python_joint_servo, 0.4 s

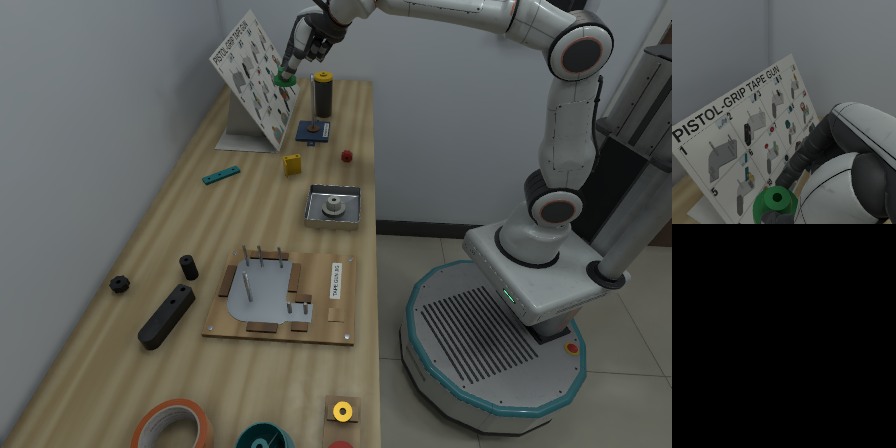R joints 33 9 77 -50 65 72, 596 -449 1096, 50 -15 -85, -24 -97 3, 14, tips 22 41 176, 22 89 178, 9 63 89, -14 60 80, -31 59 72. Torso joints 305. Base. Camera 815 475 1481, -26 -66 -70, -94 35 2
arm.servo_j([0.584, 0.163, 1.342, -0.874, 1.142, 1.256])
arm.gripper.move(0.014)
arm.move_thumb(0.022, 0.041, 0.176)
arm.move_index(0.022, 0.089, 0.178)
arm.move_middle(0.009, 0.063, 0.089)
arm.move_ring(-0.014, 0.060, 0.080)
arm.move_little(-0.031, 0.059, 0.072)
torso.move(0.305)
base.move(0.000, 0.000, 0.000)

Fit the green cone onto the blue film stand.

arm.servo_j([0.731, 0.128, 1.366, -0.839, 1.132, 1.200])
arm.gripper.move(0.000)
arm.move_thumb(0.023, 0.060, 0.171)
arm.move_index(0.025, 0.071, 0.172)
arm.move_ring(-0.014, 0.061, 0.079)
arm.move_little(-0.030, 0.059, 0.073)
